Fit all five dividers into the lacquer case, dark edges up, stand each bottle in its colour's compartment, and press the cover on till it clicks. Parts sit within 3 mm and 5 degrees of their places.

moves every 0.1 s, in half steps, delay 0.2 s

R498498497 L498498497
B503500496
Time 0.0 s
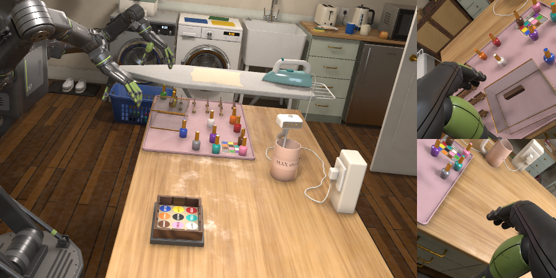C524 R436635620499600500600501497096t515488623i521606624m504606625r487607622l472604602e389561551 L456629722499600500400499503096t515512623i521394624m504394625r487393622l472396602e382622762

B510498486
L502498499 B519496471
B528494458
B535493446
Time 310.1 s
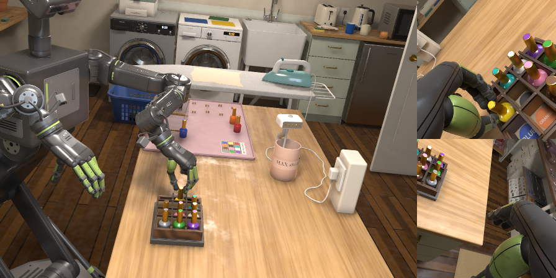C524 R434638485500600500597500476096t515488623i521606624m504606625r487607622l472604602e341608463 L496670544506600499403506525018t515471625i524436626m506439625r490459562l478461556e483622627

L499490503t500499500r500500502
L499478503i500501500l500500502
L500466512
L502460522502498499500t500502500i500498500m500497500
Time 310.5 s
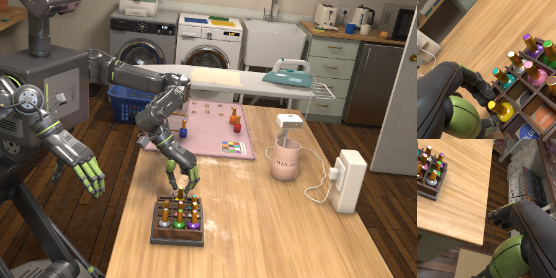C524 R434639484500600500597500476096t515488623i521606624m504606625r487607622l472604602e341608463 L496668544506600499403506525020t515471624i523435625m506436625r490459565l478461559e483621627

L509464547504496500500t500513500i500488500m500487500
L515472578506496498500
L520482597506496498500e504486580
L522488605507494500500e501482585
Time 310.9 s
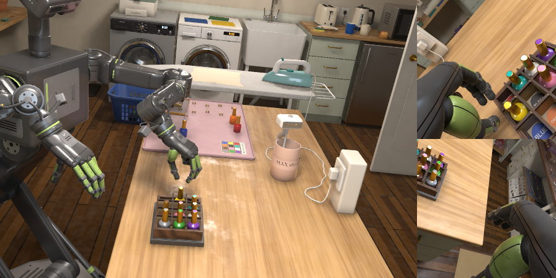C524 R434639484500600500597500476096t515488623i521606624m504606625r487607622l472604602e341608463 L498661554507600501403507523038t515480624i524427625m506426625r490459565l478461559e484617636

L522492605510494501500i500499500
L521496603510494501500
L520494601509494499500
L521498603509494499500
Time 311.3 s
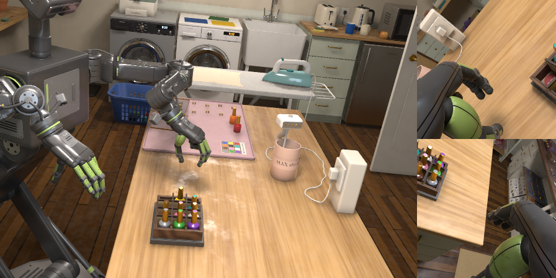C524 R434639485500600500597500476096t515488623i521606624m504606625r487607622l472604602e341608463 L502660574507599507402506520045t515484624i524424625m506423625r490459565l478461559e483615655

L522498605509494499500e472492585
L521498606509494499500e468488583
L517498603509492499500
L512500604508492502500
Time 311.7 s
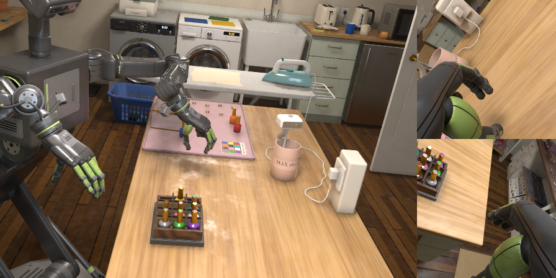C524 R434638485501600500597500476096t515488623i521606624m504606625r487607622l472604602e341607463 L507659597507599514401505515045t515484624i524424625m506423625r490459565l478461559e476613674

L511498605508490502500
L509498606510488501500
L506498605510488501500
L504498605507488500500
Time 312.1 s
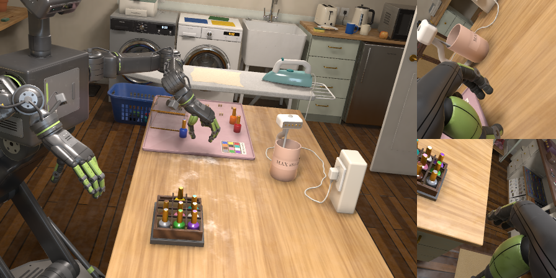C524 R434638485500600500597500476096t515488623i521606624m504606625r487607622l472604602e341608463 L510659624505597522400504508045t515484624i524424625m506423625r490459565l478461559e466614691

L501498604508486502500
L496498605508484502500
L494498604508482502500
L493498603509482503500
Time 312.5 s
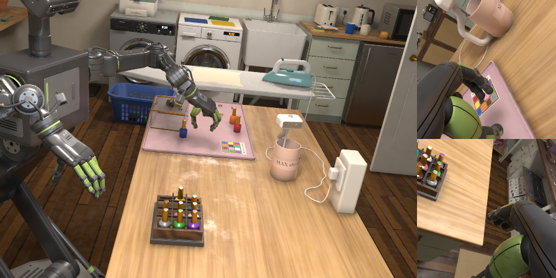C524 R434638485500600500597500476096t515488623i521606624m504606625r487607622l472604602e341608463 L510659647502596528400502497045t515484624i524424625m506423625r490459565l478461559e453614703

L489500605509480503500
L486500604509480503500
L483498602509478503500
L481498603509476503500
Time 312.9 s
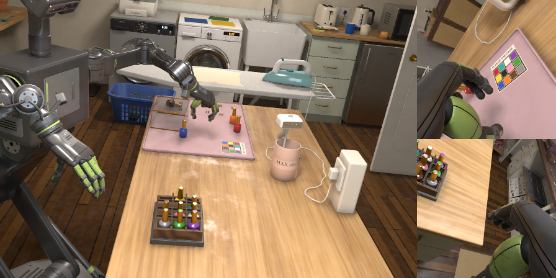C524 R434638485500600500597500476096t515488623i521606624m504606625r487607622l472604602e341608463 L508659668496594533401501485045t515484624i524424625m506423625r490459565l478461559e439613712

L478500602509476503500e448502522
L475500602508476505500e450504518
L471498599508474505500e453502516
L471498599509472503500e458498513
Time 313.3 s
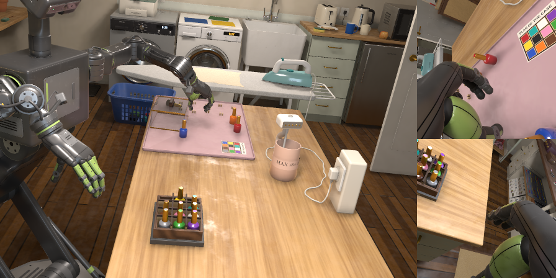C524 R434638485500600500597500476096t515488623i521606624m504606625r487607622l472604602e341608463 L502659694485591538406499465045t515484624i524424625m506423625r490459565l478461559e427613716

L469500599509472503500e462498511
L465498597508470505500e462500508
L462498596509470506500e468500506
L462500596509470506500e472498504
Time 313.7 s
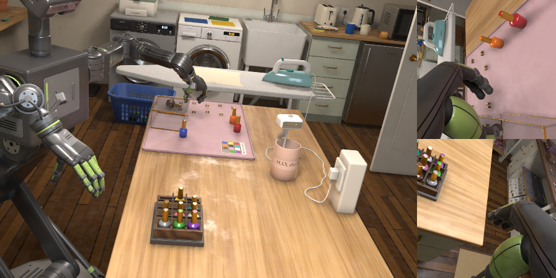C524 R434638485501600500597500476096t515488623i521606624m504606625r487607622l472604602e341608463 L495659713475589539415499448045t515484624i524424625m506423625r490459565l478461559e418613718

L460502597508468505500e474498505
L459504595508468505500
L459506595508470505500
L459510595509470506500
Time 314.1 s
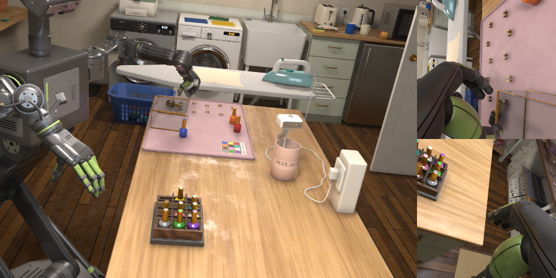C524 R434638485501600500597500476096t515488623i521606624m504606625r487607622l472604602e341607463 L486659735462585536430499429045t515484624i524424625m506423625r490459565l478461559e412613719

L461518594508470505500
L462528592508472505500
L464540581508474505500
L472552563507480503500
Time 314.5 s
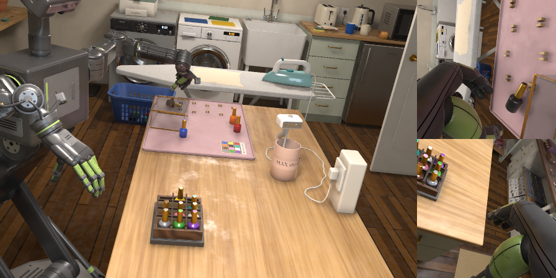C524 R434638485501600500597500476096t515488623i521606624m504606625r487607622l472604602e341608463 L475664758450581529450501413045t515484624i524424625m506423625r490459565l478461559e412612719

L485550539506488501500
L495538515e510510501
L501520502
L501506497
